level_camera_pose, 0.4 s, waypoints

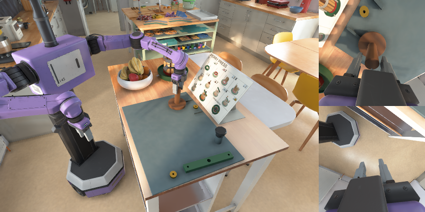R -350 641 563, 4 100 7, 86 0 -51, 38. L 109 641 938, 0 100 0, -63 0 -78, 53. Base. Camera 1674, -1 64 77, 100 1 0
R412660391504600507586500449038 L527660485500600500437500422053 B500500500

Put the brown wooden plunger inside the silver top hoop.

R413660391504600507586500449038 L527661484500600500438500422013
